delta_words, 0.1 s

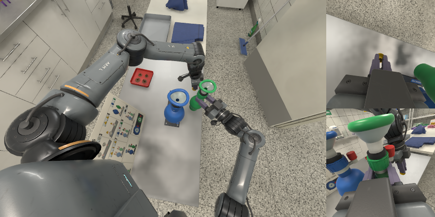R 200 544 293, -60 14 78, 79 0 61, 38. L 218 670 440, 25 97 0, -2 0 -100, 11. Base. Head 49 67. Camera 1508, 0 92 39, 100 0 0

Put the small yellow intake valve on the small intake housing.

R left 1 tipaway 0 close 38 L left 51 up 21 near 22 tipnear 1 cw 3 close 11 B500500500 E499500
